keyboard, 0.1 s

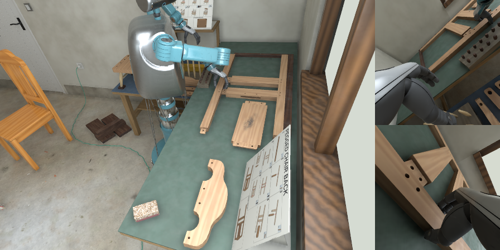R 111 879 1372, -10 96 -25, 94 1 -35, 39, tips 14 19 124, 21 72 125, 4 73 125. L -59 728 1809, 0 100 0, -97 0 25, 80, tips 15 0 124, 21 -95 125, 4 -95 125. Base. Camera 896, -8 65 75, 99 13 0

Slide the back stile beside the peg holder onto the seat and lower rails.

R> a2 w2 x15 L> x1
